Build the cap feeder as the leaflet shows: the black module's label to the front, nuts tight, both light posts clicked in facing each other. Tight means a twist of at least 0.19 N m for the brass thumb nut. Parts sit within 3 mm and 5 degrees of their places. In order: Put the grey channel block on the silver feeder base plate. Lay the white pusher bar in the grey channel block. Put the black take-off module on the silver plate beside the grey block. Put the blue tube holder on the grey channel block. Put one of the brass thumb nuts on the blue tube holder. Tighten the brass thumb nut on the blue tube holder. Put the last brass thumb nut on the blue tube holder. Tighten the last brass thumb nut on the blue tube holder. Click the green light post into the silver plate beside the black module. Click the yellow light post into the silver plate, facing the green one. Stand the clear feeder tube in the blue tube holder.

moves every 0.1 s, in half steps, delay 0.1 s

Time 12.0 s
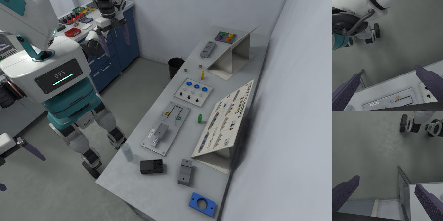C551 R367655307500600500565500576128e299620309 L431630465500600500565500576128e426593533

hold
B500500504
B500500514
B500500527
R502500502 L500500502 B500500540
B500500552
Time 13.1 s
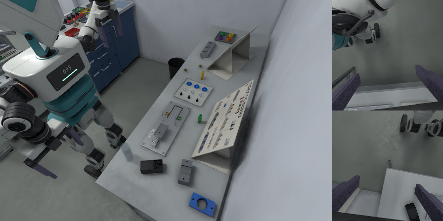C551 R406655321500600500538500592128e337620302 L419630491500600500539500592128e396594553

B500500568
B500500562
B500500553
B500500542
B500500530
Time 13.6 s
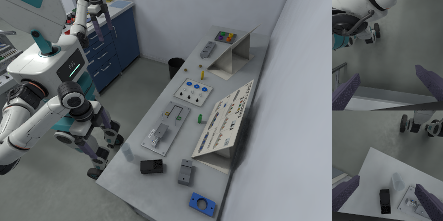C551 R432655339500600500516500599128e371620306 L404630508500600500516500599128e366594563

R498500499 L501500498 B500500517
R497500496 B502500505
L501500498 B511500499
R501500498 B523500499
B536500500
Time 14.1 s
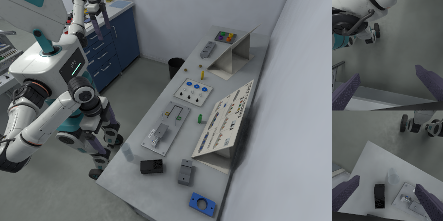C551 R438654342500600500512500599128e380620307 L403629510501600500512500599128e361593564

B546500500
B554500500
B560500500
B562500499
B562500499
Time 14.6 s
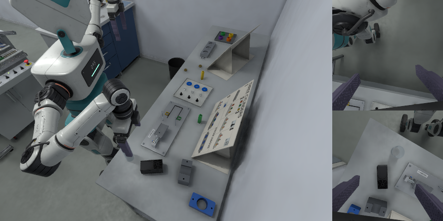C551 R466654339500600500512500599128e405620304 L432630506500600500512500599128e387593561

B558500500
B552500500
B544500500
B534500500
B521500500
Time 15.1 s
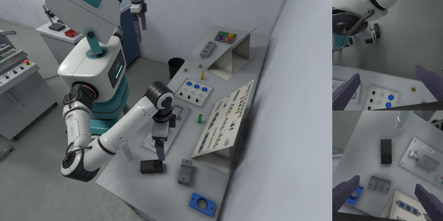C551 R495655335500600500512500599128e435620300 L462630503500600500512500599128e417593557

B509500499
B501500495
B499500486
R500500500 B499500476
R501502498 B500500466
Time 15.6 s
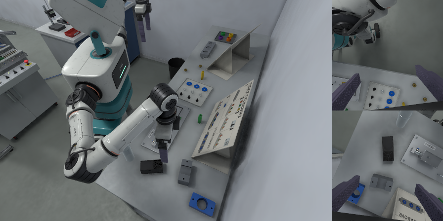C551 R496654333500600500514500599128e439620299 L466630501500600500514500599128e425593556

L501500498 B501500456
R498500499 L501500498 B501500447
B500500440
R498500499 B500500433
B500500428
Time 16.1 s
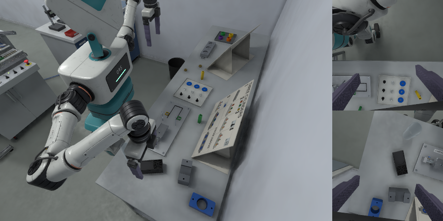C551 R475655317500600500533500594128e414620295 L479630487500600500534500594128e447593550

B500500425
B500500423
B500500422
B500500422
B500500424
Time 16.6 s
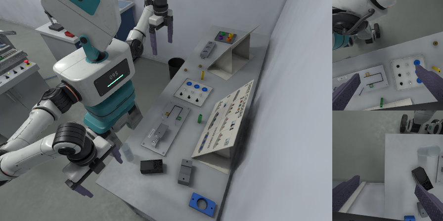C551 R438655301500600500559500581128e375620298 L492630463500600500559500580128e479593533

B500500428
B500500433
L500500500 B500500439
B500500446
B500500454
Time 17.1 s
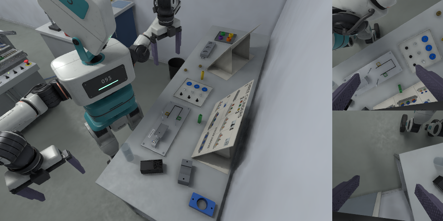C551 R404655297500600500578500563128e340620311 L497630439500600500578500562128e504593509

B500500464
R502500499 L501500502 B500500474
B500500484
R502500499 L501500502
hold
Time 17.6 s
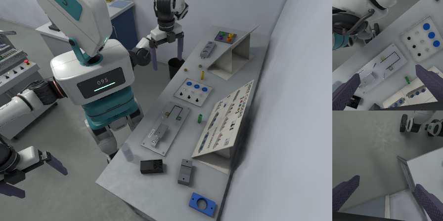C551 R390655298500600500584500554128e326620320 L498630429500600500584500554128e513593496

hold
hold
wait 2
L502500499498498501500
L507500495497494503500
L512500493494486507500
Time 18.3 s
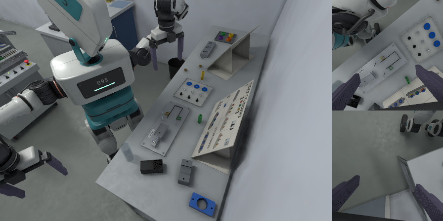C551 R390655297500600500584500554128e326620319 L498630429499600499584501555128e513593496

L519500488489480511500
L526500485486474513500
L532502482486468517500e515540511
L538504477483462522500e517548510
L545506472485458526500
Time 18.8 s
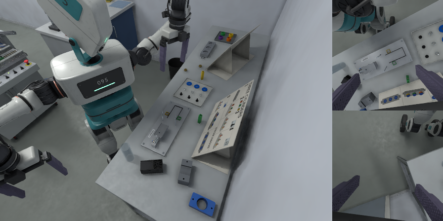C551 R390655297500600500584500554128e326620320 L505630425488598486567519572128e517602498

L549514468487456530500
L553520462488452533500e532570489
L555528455492450536500e532572482
L553536447496450541500e534574472
L551546437502452545500e534576457
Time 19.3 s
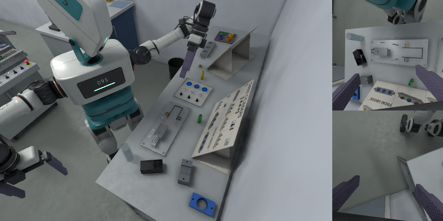C551 R390654298500600500584500554128e326620320 L519635415468588465519542589128e525620496

L545554427508454544500e537574445
L536564415514456544500e535568433
L524568403520460542500e531560419
L510572396527464538500e528550408
L496574389534466533500e521540402
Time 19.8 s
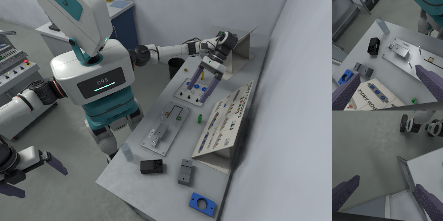C551 R390654298500600500584500554128e326620320 L529652392449575459465526590128e535640479

L483576388538468527500e515530398
L472574388539470520500e508520397
L464570391541472511500e501510391
L459566398542474502500e496494389
L459562404543474493500e489480394
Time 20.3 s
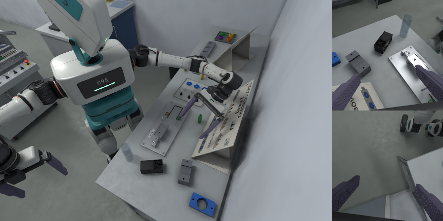C551 R390654297500600500584500554128e326620319 L522672362443578473440482578128e538647449

L461556414539474485500e484474400
L468548425534474479500e478470407
L478540433530476474500e472466414
L486532443525476472500e470464426
L494522450520476470500e470462435
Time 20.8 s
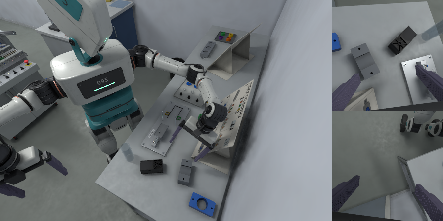C551 R390654297500600500584500554128e326620319 L513685342459591491422470555128e533640421

Re500500500 L501514456515476468500e469462443
Re500498500 L508508462511478469500e468464451
L512502467508482473500e470468456
L512498473504486474500e475472467
L511496480502488480500e480478474
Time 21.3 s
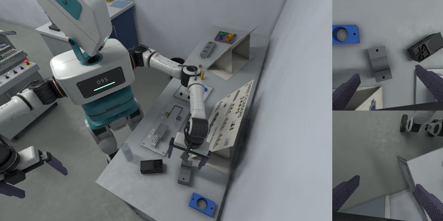C551 R390654297500600500584500554128e326619320 L514688329489599499406490532128e524630406

L509496485502490484500e483484481
L506494489500494489500
hold
hold
L500502500500500500500
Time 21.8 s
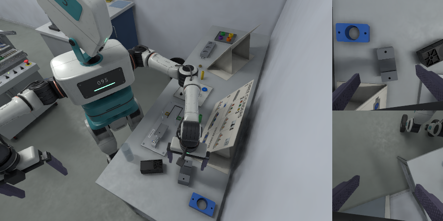C551 R390654297500600500584500554128e326620320 L516687326500600500403500526128e520626401

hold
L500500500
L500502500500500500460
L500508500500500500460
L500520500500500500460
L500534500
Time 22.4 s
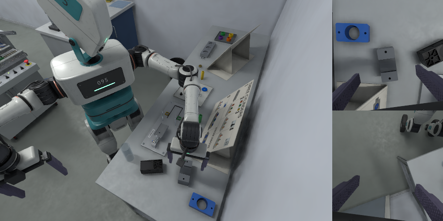C551 R390655297500600500584500554128e326620320 L516688326500600500403500526128e520627401

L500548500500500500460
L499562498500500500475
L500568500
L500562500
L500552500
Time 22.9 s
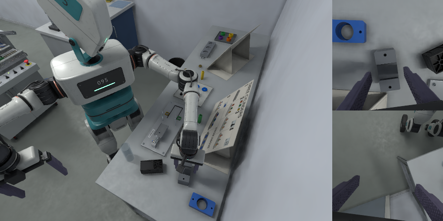C551 R390655297500600500584500554128e326620320 L516702326500600500403500526073e520634401

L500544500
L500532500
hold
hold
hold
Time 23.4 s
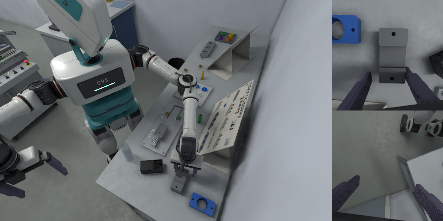C551 R390655297500600500584500554128e326620320 L516713326500600500403500526073e520638401

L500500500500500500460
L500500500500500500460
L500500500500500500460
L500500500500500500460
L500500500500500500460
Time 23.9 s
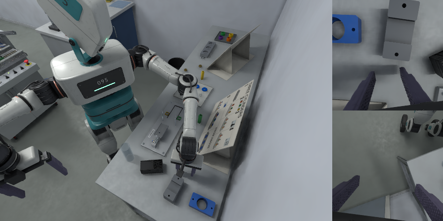C551 R390655297500600500584500554128e326620320 L516713326500600500403500526056e520638401

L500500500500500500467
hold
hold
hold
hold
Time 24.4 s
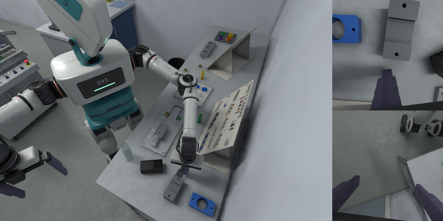C551 R390655297500600500584500554128e326620320 L516713326500600500403500526000e520638401

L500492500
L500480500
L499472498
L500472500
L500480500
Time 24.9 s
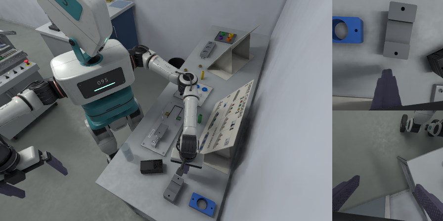C551 R390655297500600500584500554128e326620320 L516708326500600500403500526000e520637401

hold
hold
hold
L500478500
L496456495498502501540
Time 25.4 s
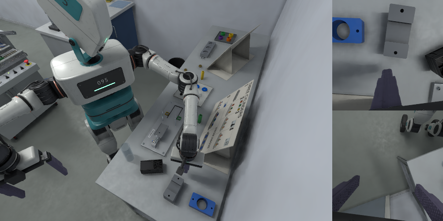C551 R390655297500600500584500554128e326620320 L516706326500600500403500526000e520635401

L479452472490514502540
L460462447481524506540
L445480428476530510540
L443498422475532513540
L454514439481524510529
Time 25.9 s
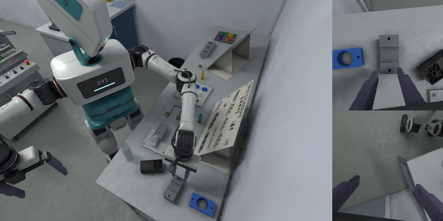C551 R390655298500600500584500554128e326620320 L507697314493599486410500543054e518632399

L474520463489514505500
L487516486494506502500
hold
L502500499
hold
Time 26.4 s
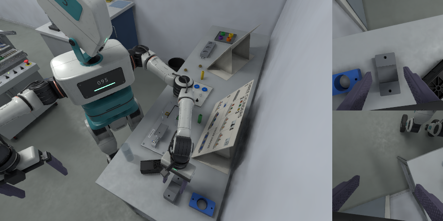C551 R390655297500600500584500554128e326620320 L501700307487597480414500552073e515636396

hold
L500516500
L500532500
L500542500
L500540500
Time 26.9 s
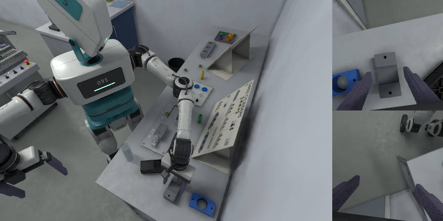C551 R390655297500600500584500554128e326620320 L501704307487597480414500552073e514638395

L500538500
L500532500
L500520500
hold
L500500500
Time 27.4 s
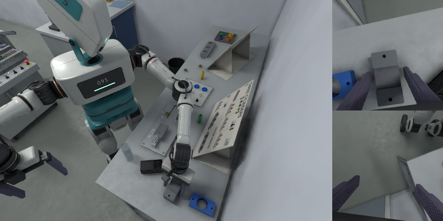C551 R390655297500600500584500554128e326620320 L501712307487597480414500552073e514642395

L500498500500500500460
L500500500500500500460
L500500500500500500460
L500500500500500500460
L500500500500500500460
L500500500500500500490
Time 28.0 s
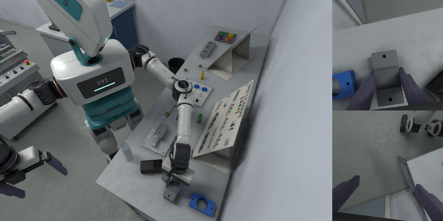C551 R390655297500600500584500554128e326620320 L501712307487597480414500552051e514642395

L500498500500500500490
L500486500500500500490
L500474500
L500466500
L498470501
L500480500
hold
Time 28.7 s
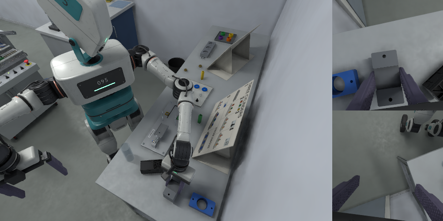C551 R390655297500600500584500554128e326620320 L501707307487597480414500552051e514639396

hold
hold
L500482520500510500500
L501464543500522500500
L500454572498538501500
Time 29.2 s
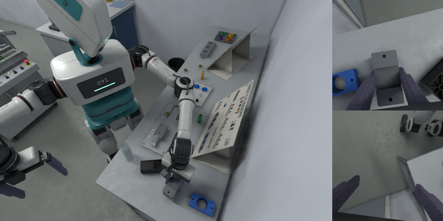C551 R390655297500600500584500554128e326620320 L502704310487597481417500556051e516638397

L500452596500552500500
L500454611502556499500
L497456616503558501500
L495460622503558501500
L493464622503558501500
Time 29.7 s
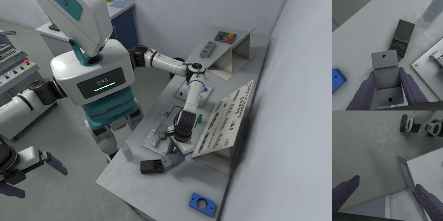C551 R390655297500600500584500554128e326620320 L501692337479597488453501588051e530635416

L493466622503558501500
L493468622503556501500
L492470623503554501500e522490578
L490474624503556501500e514488579
L490478624503556501500e510490580
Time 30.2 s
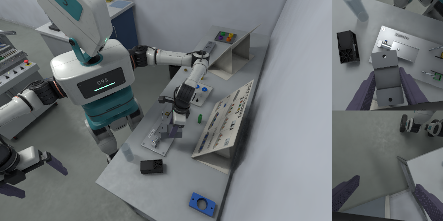C551 R390655297500600500584500554128e326620320 L500684367477597499499501600051e538633438

L489482622503554501500
L490490613503546501500
L490498598503538501500
L493510564503522501500
L496520532
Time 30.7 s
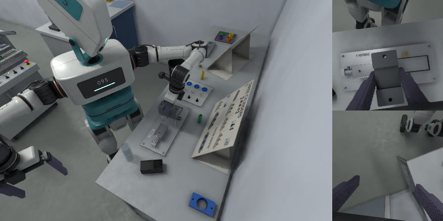C551 R390655298500600500584500554128e326620320 L497681398479597510543500590051e539632460

L498516512
L499504503
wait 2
L499500498
L499504498
L499506498
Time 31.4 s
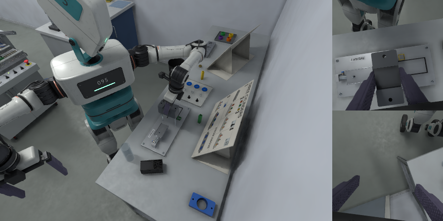C551 R390655297500600500584500554128e326620320 L496684403479597511546500589051e539633463

L500508500
L500508500
L500508500
L500508500
L500508500
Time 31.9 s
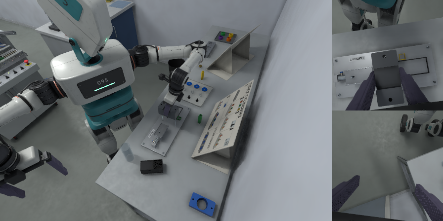C551 R390655297500600500584500554128e326620320 L496687402479597511546500589051e539633463

hold
hold
hold
L500516500
L500534500
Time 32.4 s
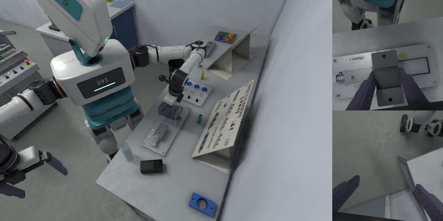C551 R390655297500600500584500554128e326620320 L496688402479597511546500589051e539634463

L500542500
L500542500
L500544500
L500544500
L501542502
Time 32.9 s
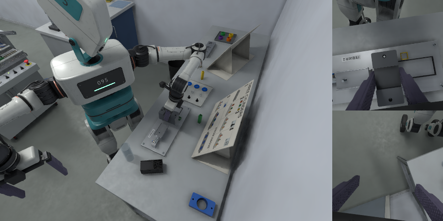C551 R390655297500600500584500554128e326620320 L496698402479597511546500589051e539637464

L500538500
L500528500e499502498
L500518500e500498500
L500508500
hold
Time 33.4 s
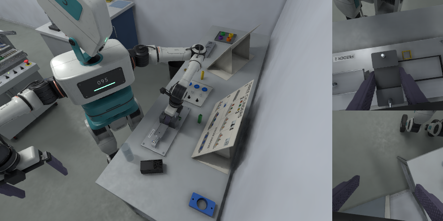C551 R390654297500600500584500554128e326620320 L496709402479597511546500589051e539639464

hold
L500502500500500500514
hold
hold
hold
hold
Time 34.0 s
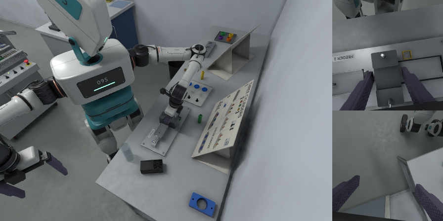C551 R390655297500600500584500554128e326620320 L496709402479597511546500589065e538640464

hold
L500472500
L502444499500500500470
L506426498499500498500
L514414496498500494500
L535404491496500491500
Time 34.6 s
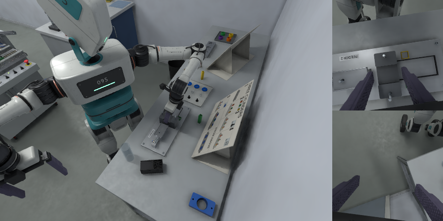C551 R390655297500600500584500554128e326620320 L497699402480597511546500589063e539637464

L556400489495500487500
L571400487495500487500
L580404490495502487500
L588408493494502485500e498468501
L592410496494500485500e497464503
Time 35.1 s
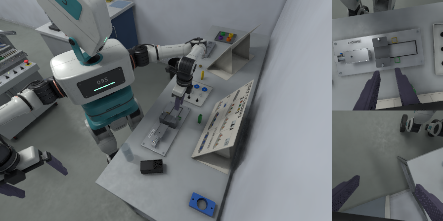C551 R390655297500600500584500554128e326620320 L512672399490599505546500589035e539629464

L592414502494500485500e493452509
L594420506495500487500e488440518
L599424512495500487500e484438524
L603428517495500487500e483442520
L608434524495500487500e482448519
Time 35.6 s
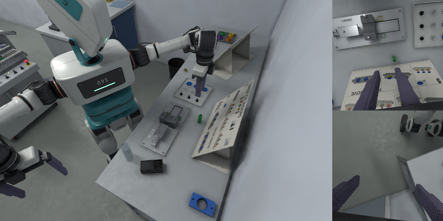C551 R390655297500600500584500554128e326620320 L538649400502600499547500589035e536616468

L610440529495500487500e485462515
L610448540497500488500e488468507
L612458548499500492500e490472502
L611472557e493482499
L608486565500496496500e498488494
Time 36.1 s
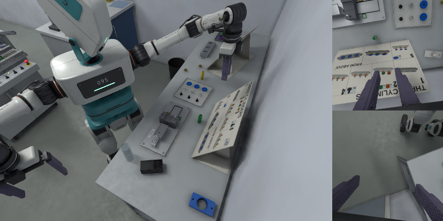C551 R390655297500600500584500554128e326620320 L567633410509599494547501588035e533605471

L604504571501480497500
L600520577501464497500
L591540581503450497500
L583558582503440497500
L570574579503434497500
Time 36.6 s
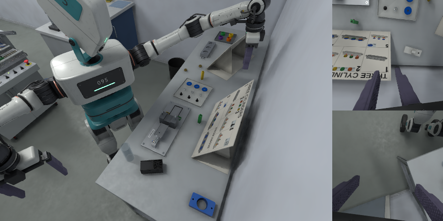C551 R390655297500600500584500554128e326620320 L594635429511599496524501597035e533605469

L560588574503432497500
L551600568501436497500
L541606561502440499500
L533610551502446499500
L527614543499450498500
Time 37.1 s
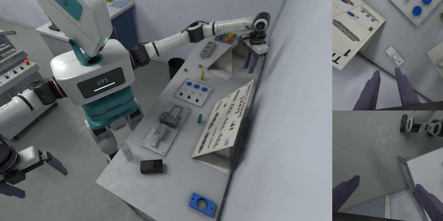C551 R390655298500600500584500554128e326620320 L609660449511599505464500593035e535615473

L519618535499456498500
L514620527499464498500
L509616520499470498500
L505610513499476498500
L503588507500484500500
